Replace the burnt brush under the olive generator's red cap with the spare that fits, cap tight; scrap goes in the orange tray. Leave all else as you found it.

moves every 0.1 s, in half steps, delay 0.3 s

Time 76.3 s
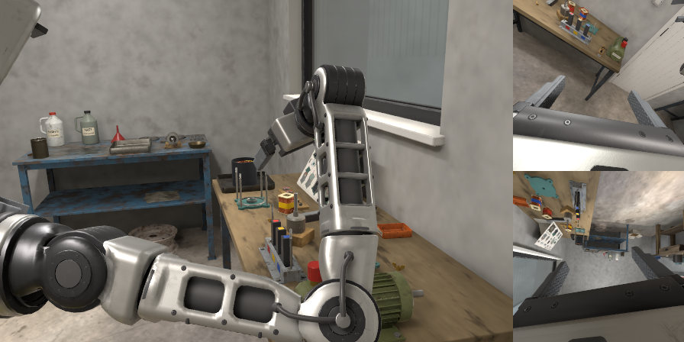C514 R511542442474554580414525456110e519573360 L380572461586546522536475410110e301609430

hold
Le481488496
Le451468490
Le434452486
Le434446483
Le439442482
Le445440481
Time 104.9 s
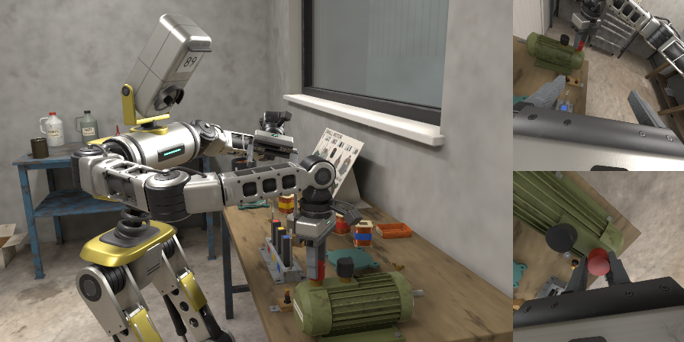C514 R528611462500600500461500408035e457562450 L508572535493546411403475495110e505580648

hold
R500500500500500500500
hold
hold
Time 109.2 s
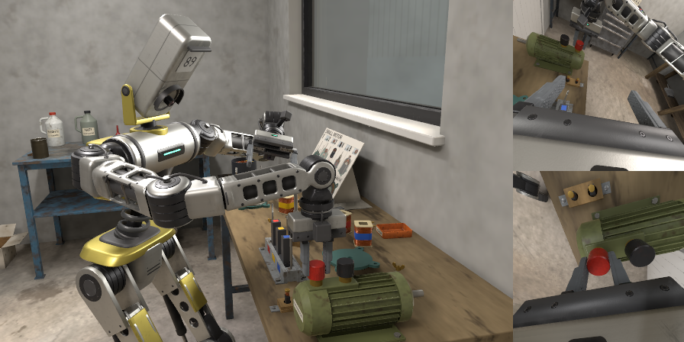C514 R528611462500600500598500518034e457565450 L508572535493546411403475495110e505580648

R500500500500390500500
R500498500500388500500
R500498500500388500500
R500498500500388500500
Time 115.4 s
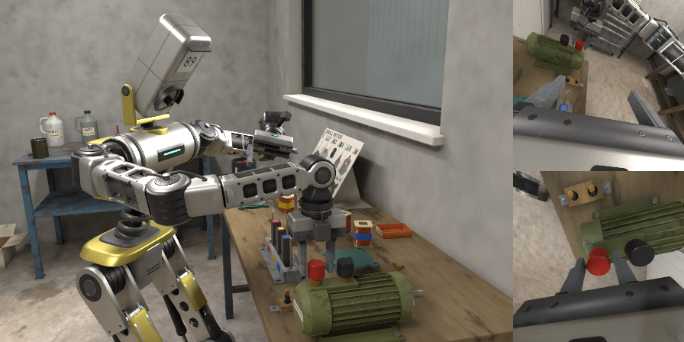C514 R528611462499600500598501518035e457564450 L508572535493546411403475495110e505580648

R500500500500450500500
R500498500500410500500
R500498500500392500500
R500498500500388500500
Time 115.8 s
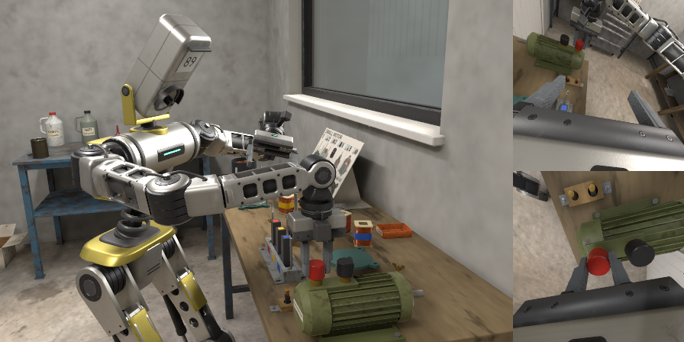C514 R528611462499600499598501521035e457564450 L508572535493546411403475495110e505580648

R501498502500388500500
R501498502500390500500
R501498502500390500500
R501498502500388500500
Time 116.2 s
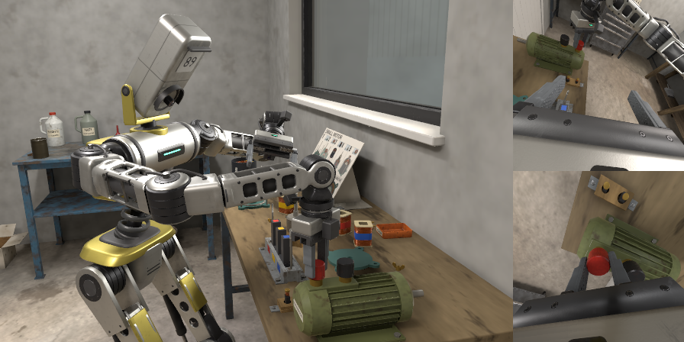C514 R528611462500600499559501581035e457563450 L508572535493546411403475495110e505580648

R501498502500388500500
R501498502500388500500
R501496502500388500500
R501496502500388500500
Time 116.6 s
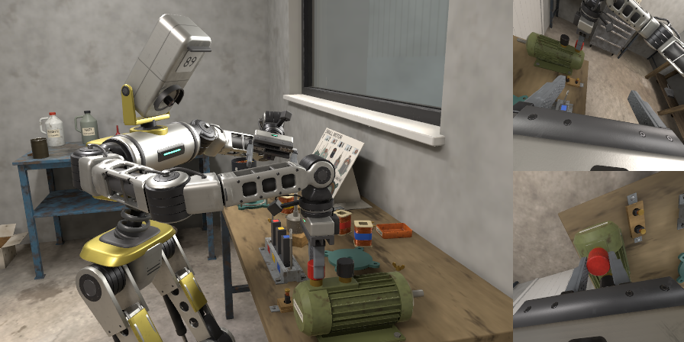C514 R528611462500600499481501598035e457563450 L508572535493546411403475495110e505580648

R501496502500390500500
R501496502500390500500
R501496502500388500500
R501496502500388500500
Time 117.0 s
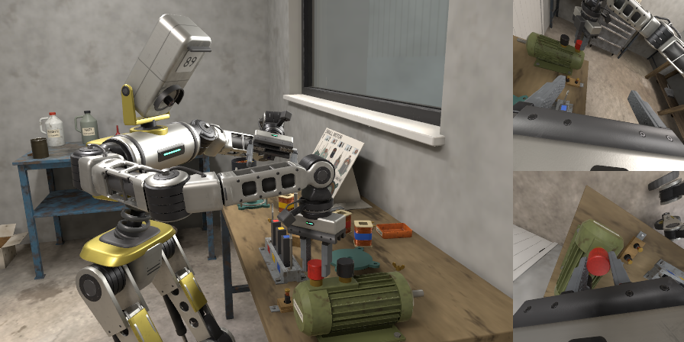C514 R528611462500600500415501553035e457562449 L508572535493546411403475495110e505580648

R501496502500388500500
R501496502500388500500
R501496502500390500500
R501496502500390500500
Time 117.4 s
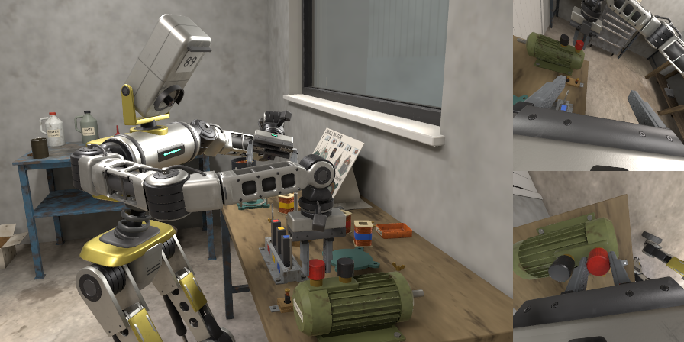C514 R528611462500600500403500474035e457561449 L508572535493546411403475495110e505580648

R501494502500388500500
R501494502500398500500
R498498501500440500500
R500502500500480500500
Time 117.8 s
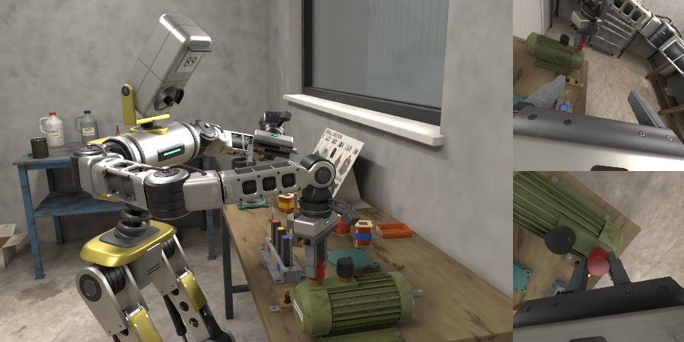C514 R528611462500600500453500412035e457561450 L508572535493546411403475495110e505580648

hold
hold
R500486500 L504498485501496497460
R499472498502500499500 L509494464503492496460
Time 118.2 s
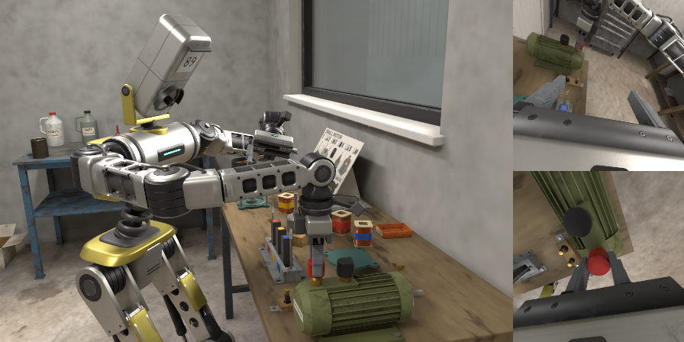C514 R528610462500600500499500400035e457560450 L508572535493546411403475495110e505580648

R496454491504502498500 L516490437504486494460
R489450477506508499500 L521488416505480491464
R480470454512518497500 L523486402506476490500
R471496436517524494500 L525484397506472490500
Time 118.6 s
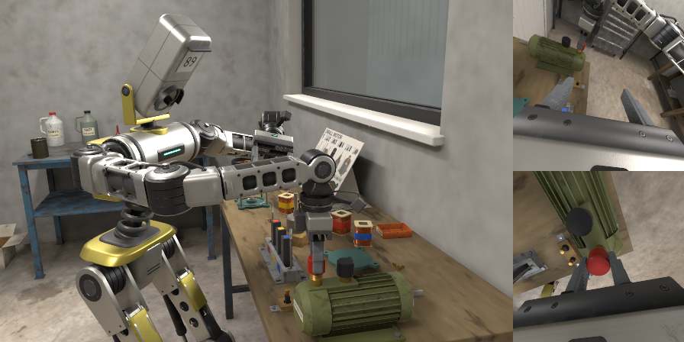C514 R528607462500600501499501400035e457559450 L509572532496547412403477492070e508581643

R467510427521526492500 L526484394505472488500
R467512427521528492500 L526484394505472488500
R467512427519528493500 L527484396505472488500
R468510425519528493500 L527488396505474488500
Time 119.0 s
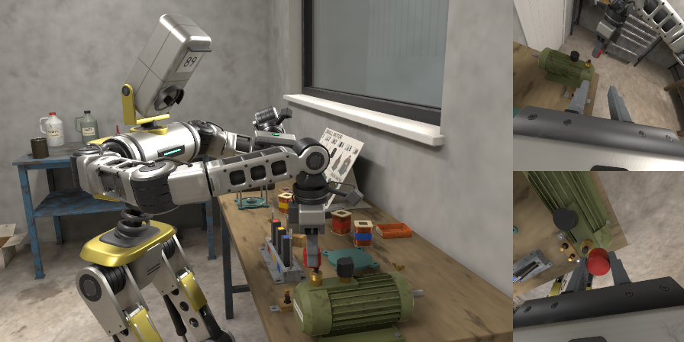C514 R524601453503600508488509401035e451558444 L513569512514550415405484475034e520581618

R469510428519526493500 L526504398505476488500
R472508434516524492500 L524524404506476490500
R479508448513520494500 L520556421504482494500
R485504465509514496500 L514584442502488495500
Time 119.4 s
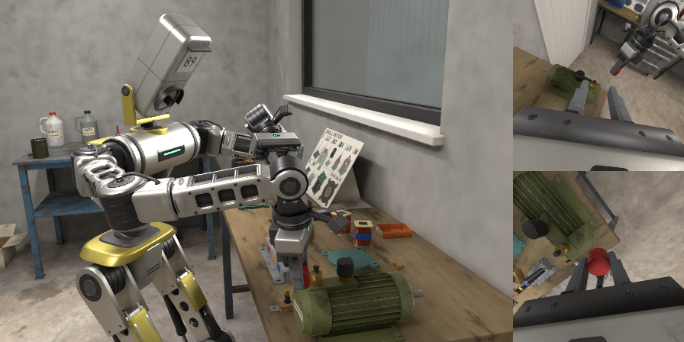C514 R516603437512597522469524408035e439561436 L519566489534552422410493456034e523574590

R492502484 L511602463
L506606475
L506598479
L508586480
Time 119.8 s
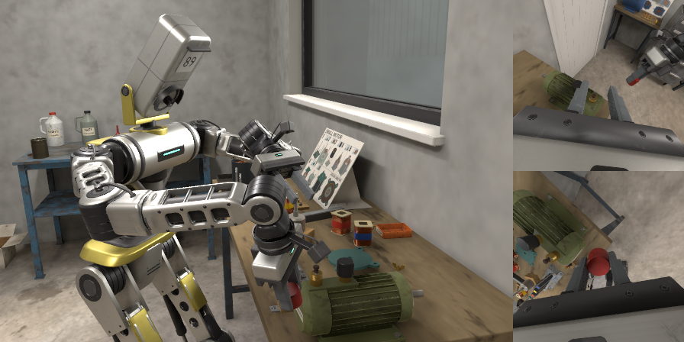C514 R512605426520593529457535417035e433564432 L523576472547552429417500444034e519576574

L508564485
L507544488
L505520493
hold
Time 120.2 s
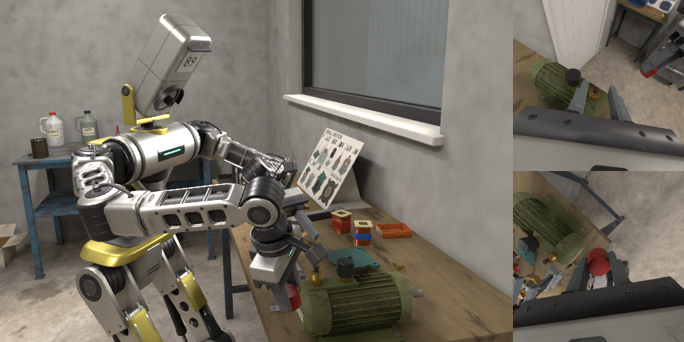C514 R511605425521593529457535417035e432564432 L525597467548551429417500444034e515586574

hold
hold
hold
L503506496500500500492
L506512490
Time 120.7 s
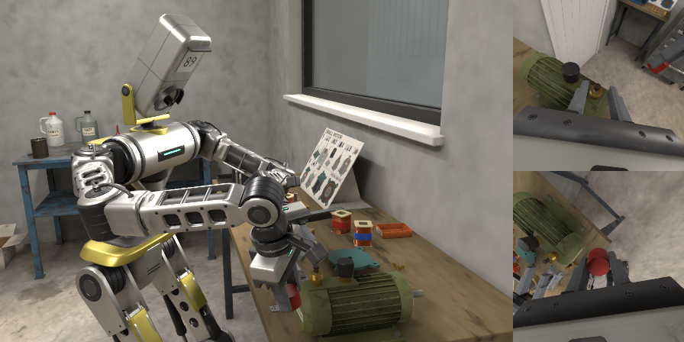C514 R511605425521593529457535417035e432564432 L526603465548551429417500444034e514589573

L509518482
L513520480
L511518481
L509514487
hold
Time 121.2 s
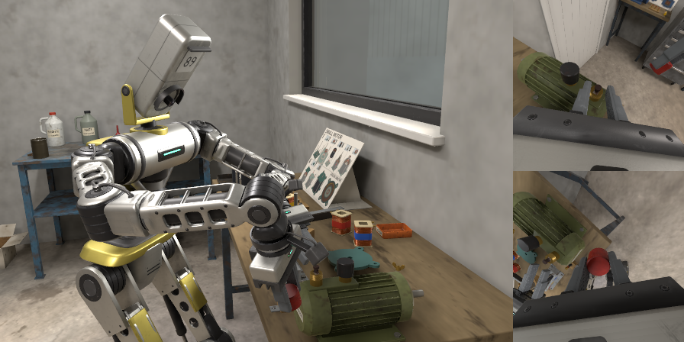C514 R511605425521593529457535417035e432564432 L527605463548552429417500444026e513589572

L501502497
hold
L500500500500500500474
hold
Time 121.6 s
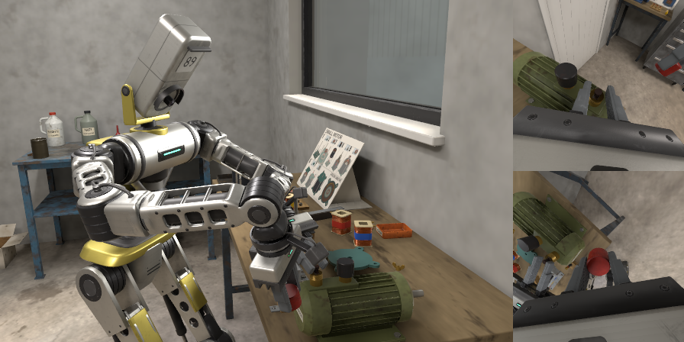C514 R511605425521593529457535417035e432564432 L529608460548552429417500444026e512590570

hold
hold
hold
hold
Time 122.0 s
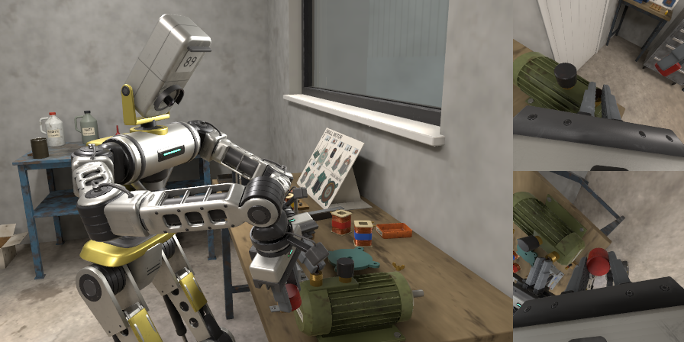C514 R511605425521593529457535417035e432564432 L529608460548551429417500444011e512590570

L500484500
L500468500
L500452500
L501444502e513464494
L508426512500498500500
L519414526500496500500
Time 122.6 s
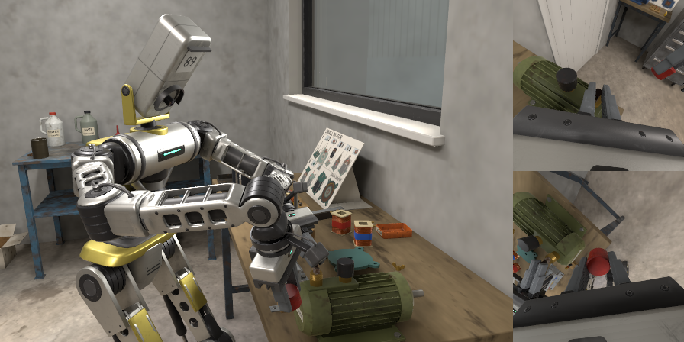C514 R511605425521593529457535417035e432564432 L529604460548552429417500444011e513589570

L534430552500494500500
L550460576500492500500
L561490588500492500500
L562512590500494500500
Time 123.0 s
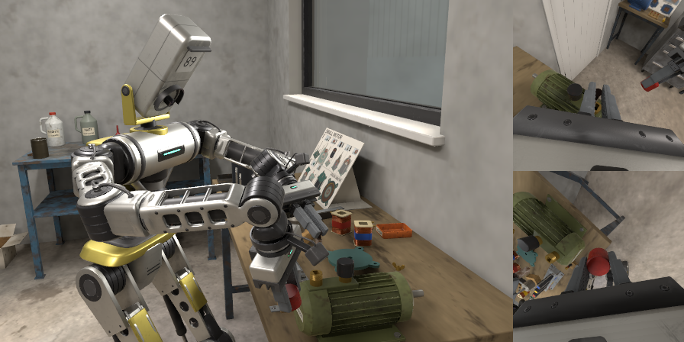C514 R511605425521593529457535417035e432564432 L531587464549551430418500443011e516580570

L562524590500494500500
L560528591500494500500
L560528591500494500500
L562528590500494500500e496506589
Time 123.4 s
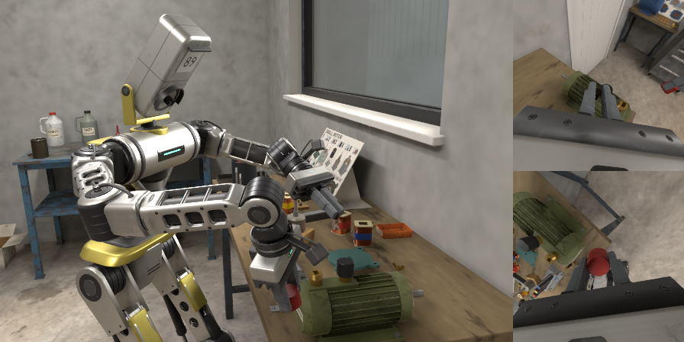C514 R511605425521593529457535417035e432564432 L544586483553551432421500438011e521580586

L561528588500494500500e493498586
L560528591500494500500
L560528591501494502500
L560526591500494500500
